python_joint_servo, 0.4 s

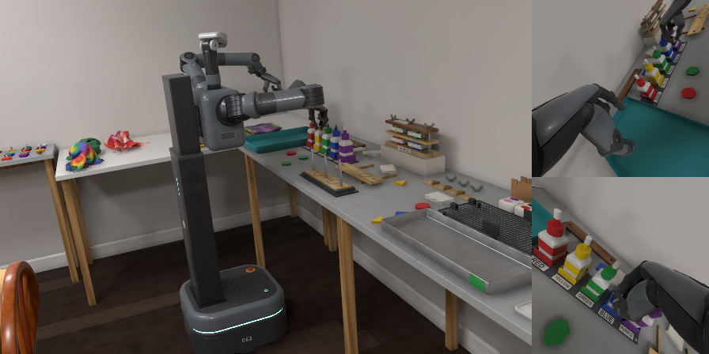R joints 84 50 -80 122 53 -80 91, 538 16 160, 0 0 -100, 100 7 0, 4, tips 17 37 123, 24 57 125, 6 58 124, -13 42 57. L joints 36 129 -34 113 142 -50 -29, 477 422 269, 0 0 -100, -86 51 0, 39, tips 17 -9 124, 27 -84 125, 6 -44 75, -13 -40 66. Torso joints 587. Base. Camera -481 -2172 669, 30 91 -29, 93 -34 -10
right.servo_j([1.471, 0.872, -1.388, 2.127, 0.922, -1.396, 1.587])
right.gripper.move(0.004)
right.move_thumb(0.017, 0.037, 0.123)
right.move_index(0.024, 0.057, 0.125)
right.move_middle(0.006, 0.058, 0.124)
right.move_ring(-0.013, 0.042, 0.057)
left.servo_j([0.620, 2.258, -0.586, 1.979, 2.473, -0.869, -0.503])
left.gripper.move(0.039)
left.move_thumb(0.017, -0.009, 0.124)
left.move_index(0.027, -0.084, 0.125)
left.move_middle(0.006, -0.044, 0.075)
left.move_ring(-0.013, -0.040, 0.066)
torso.move(0.587)
base.move(0.000, 0.000, 0.000)

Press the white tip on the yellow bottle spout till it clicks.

right.servo_j([1.494, 0.982, -1.332, 1.993, 1.064, -1.212, 1.226])
right.gripper.move(0.000)
right.move_thumb(0.018, 0.046, 0.120)
right.move_index(0.024, 0.052, 0.123)
right.move_middle(0.006, 0.053, 0.122)
left.servo_j([0.619, 2.258, -0.585, 1.979, 2.471, -0.870, -0.501])
left.move_thumb(0.017, -0.008, 0.124)
